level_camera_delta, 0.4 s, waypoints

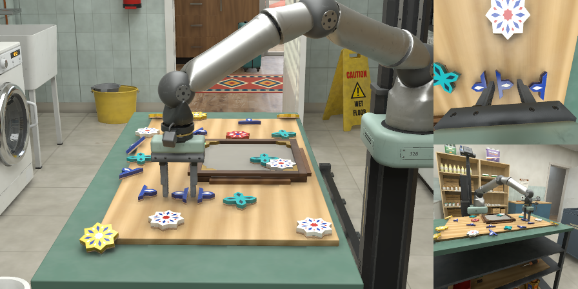R -84 497 1205, 0 100 0, -100 0 4, 49. Camera 529, 0 31 95, 100 1 0

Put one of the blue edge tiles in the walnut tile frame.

R500500500499501500451
